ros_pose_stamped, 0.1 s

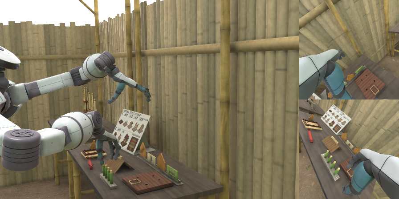R 633 -135 178, 3 2 -100, 74 67 3, 63, tips 22 15 153, 33 96 155, 9 100 155. L 759 -77 443, 0 0 -100, -100 0 0, 119, tips 21 44 130, 30 -159 130, 6 -161 132. Base. Camera 535 -1655 672, 20 97 -13, 98 -21 -3
right_pose: {position: {x: 0.6326, y: -0.1355, z: 0.1784}, orientation: {x: 0.404, y: 0.915, z: 0.014, w: 0.008}}
right_gripper: {position: 0.0631}
right_thumb: {thumb_x: 0.0216, thumb_y: 0.0147, thumb_z: 0.1534}
right_index: {index_x: 0.0333, index_y: 0.0964, index_z: 0.1549}
right_middle: {middle_x: 0.0087, middle_y: 0.1001, middle_z: 0.1545}
left_pose: {position: {x: 0.7588, y: -0.0766, z: 0.4435}, orientation: {x: 0.707, y: -0.707, z: 0.000, w: 0.002}}
left_gripper: {position: 0.1190}
left_thumb: {thumb_x: 0.0212, thumb_y: 0.0443, thumb_z: 0.1303}
left_index: {index_x: 0.0300, index_y: -0.1593, index_z: 0.1303}
left_middle: {middle_x: 0.0056, middle_y: -0.1606, middle_z: 0.1319}
base: {forward: 0.0000, left: 0.0000, turn_left: 0.000}

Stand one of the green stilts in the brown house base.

right_pose: {position: {x: 0.6422, y: -0.0949, z: 0.1494}, orientation: {x: 0.388, y: 0.921, z: 0.018, w: 0.010}}
right_gripper: {position: 0.0450}
right_thumb: {thumb_x: 0.0216, thumb_y: 0.0242, thumb_z: 0.1534}
right_index: {index_x: 0.0333, index_y: 0.0854, index_z: 0.1549}
right_middle: {middle_x: 0.0087, middle_y: 0.0891, middle_z: 0.1545}
left_pose: {position: {x: 0.7587, y: -0.0766, z: 0.4434}, orientation: {x: 0.707, y: -0.707, z: 0.001, w: 0.002}}
left_thumb: {thumb_x: 0.0207, thumb_y: 0.0447, thumb_z: 0.1305}
left_index: {index_x: 0.0299, index_y: -0.1593, index_z: 0.1303}
left_middle: {middle_x: 0.0057, middle_y: -0.1607, middle_z: 0.1318}
base: {forward: 0.0000, left: 0.0002, turn_left: 0.000}
